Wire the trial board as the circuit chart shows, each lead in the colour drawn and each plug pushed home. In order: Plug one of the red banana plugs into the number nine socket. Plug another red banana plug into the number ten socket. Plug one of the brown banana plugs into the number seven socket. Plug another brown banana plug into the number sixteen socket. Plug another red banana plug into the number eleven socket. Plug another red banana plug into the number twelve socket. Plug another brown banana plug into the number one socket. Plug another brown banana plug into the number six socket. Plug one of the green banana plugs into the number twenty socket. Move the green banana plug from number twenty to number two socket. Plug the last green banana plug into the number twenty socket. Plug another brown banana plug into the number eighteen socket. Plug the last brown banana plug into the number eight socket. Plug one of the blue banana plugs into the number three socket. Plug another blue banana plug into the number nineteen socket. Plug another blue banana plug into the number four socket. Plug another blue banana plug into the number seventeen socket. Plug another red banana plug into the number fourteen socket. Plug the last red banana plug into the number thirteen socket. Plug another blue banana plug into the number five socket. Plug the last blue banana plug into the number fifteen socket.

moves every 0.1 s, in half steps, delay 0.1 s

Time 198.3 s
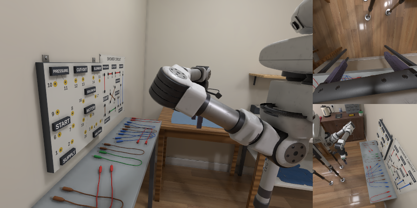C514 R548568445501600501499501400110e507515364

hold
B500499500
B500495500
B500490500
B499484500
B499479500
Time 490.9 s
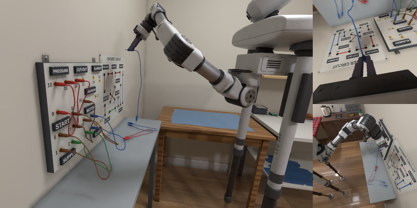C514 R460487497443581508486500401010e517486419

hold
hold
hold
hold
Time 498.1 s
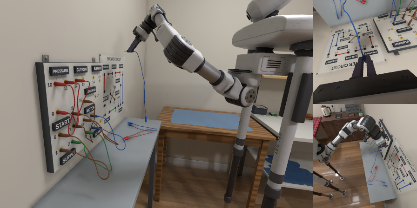C514 R459490494442581508487500401010e517488417

R474580427e505556427
R478588427e512560422
R486596433e516562427
R495602441
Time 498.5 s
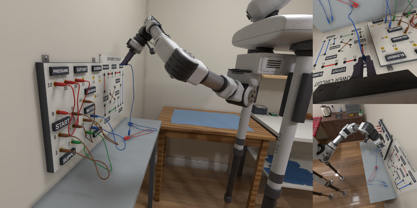C514 R455508478443582508486500401010e518500402

R503606446
R507606449
R507606449e532568443
R507606449e536566448
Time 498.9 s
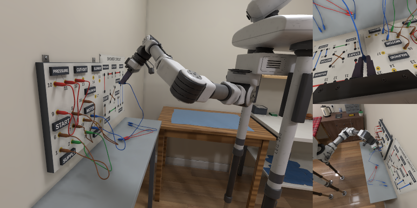C514 R455531467443582508486500401010e523517388

R507608449e539568451
R507608449
R507606449
R503606451e548562465
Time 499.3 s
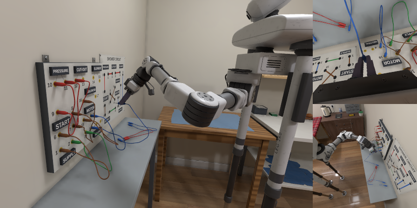C514 R457555456443582508486500401010e532532377

R490604457e542556474
R455584473e509542501
R424562491e478526524
R423538504e468510530
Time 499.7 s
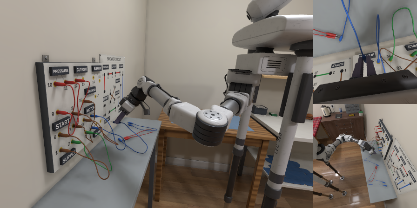C514 R451575448443582508486500401010e539544372

R443518506
R466504505
R484500503
hold
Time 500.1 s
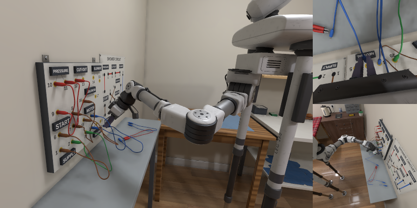C514 R440580449443582508486500401010e534546377

hold
hold
hold
R490494503499500503500
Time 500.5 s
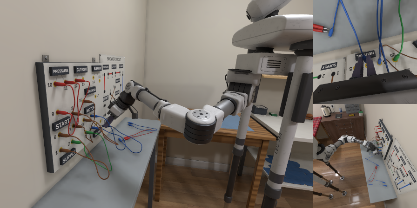C514 R440580450443582508486500401010e533546378

R481492506499500504500
R477496506
R478500503
R482504502
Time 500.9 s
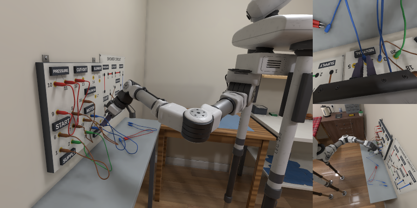C514 R436579450441581508486500401010e532546379

R486506502
R490504501
R490502501
hold
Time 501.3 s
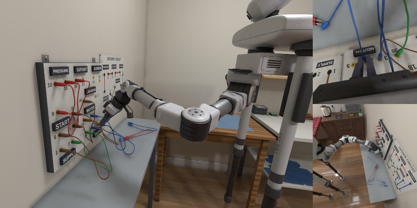C514 R434579451441581508486500401010e530546381

hold
hold
R490502501
R482502502501500502500
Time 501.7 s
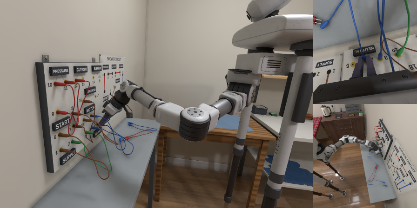C514 R433579451442581508486500401010e530546381

R477502501502500506500
R473504502501500510500e497500503
R473502502500500506500e494498506
R472502503501500502500e490496509
